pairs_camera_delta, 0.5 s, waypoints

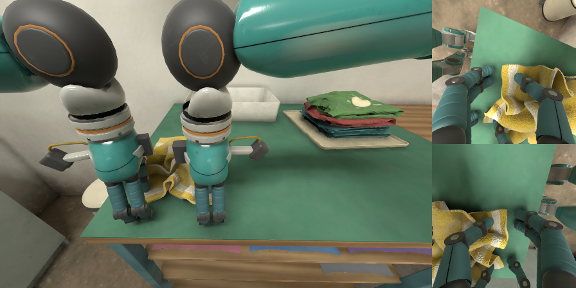R -11 103 271, 0 80 59, 9 59 -80, 35, tips 0 -26 145, 12 25 146, -12 26 146. L -138 101 273, -1 81 59, -28 -57 77, 34, tips 0 26 145, 12 -25 147, -12 -26 146. Base. Head 0 36. Camera 259, 0 -81 -58

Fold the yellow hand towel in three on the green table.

R: position x=+0 y=-2 z=+7 rotation rx=+1.1 ry=+0.0 rz=+0.1 grip=-16 thumb thumb_x=+0 thumb_y=+8 thumb_z=+0 index index_x=+0 index_y=-9 index_z=+0 middle middle_x=+0 middle_y=-8 middle_z=+0 | L: position x=-2 y=-2 z=+6 rotation rx=+0.9 ry=-0.1 rz=+0.1 grip=-17 thumb thumb_x=+0 thumb_y=-9 thumb_z=+0 index index_x=+0 index_y=+10 index_z=+0 middle middle_x=+0 middle_y=+9 middle_z=+0 | base forward=+0 left=+0 turn_left=+0.0 | head pan=+0.1 tilt=-0.1
